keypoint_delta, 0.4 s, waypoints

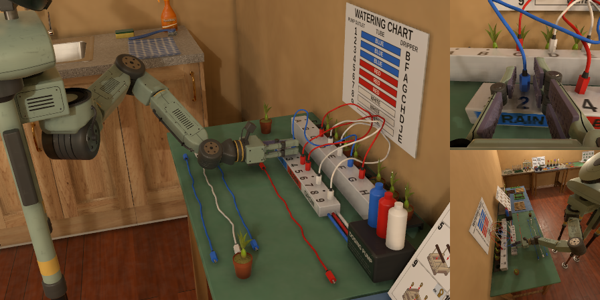R 153 664 1377, 96 6 26, 26 0 -97, 24. Base. Camera 720, -3 44 90, 100 6 0

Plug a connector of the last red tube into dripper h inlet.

R460469477492527509497521511
